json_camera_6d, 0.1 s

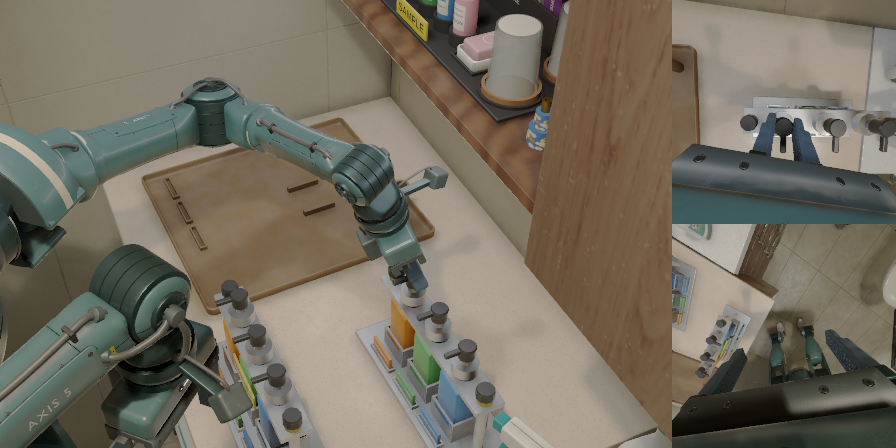R -148 207 829, 2 74 68, -39 63 -67, 110. L 111 70 1239, 37 63 68, 24 64 -73, 23. Base. Camera 1063, -2 -74 -67
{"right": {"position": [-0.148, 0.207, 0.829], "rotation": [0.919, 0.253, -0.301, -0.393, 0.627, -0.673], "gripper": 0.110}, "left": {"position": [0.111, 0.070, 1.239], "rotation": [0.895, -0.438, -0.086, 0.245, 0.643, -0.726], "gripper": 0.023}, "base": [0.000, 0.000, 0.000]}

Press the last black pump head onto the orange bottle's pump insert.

{"right": {"position": [-0.148, 0.207, 0.829], "rotation": [0.919, 0.253, -0.301, -0.393, 0.627, -0.673], "gripper": 0.110}, "left": {"position": [0.111, 0.069, 1.238], "rotation": [0.896, -0.436, -0.085, 0.244, 0.643, -0.726], "gripper": 0.034}, "base": [0.000, 0.000, 0.000]}
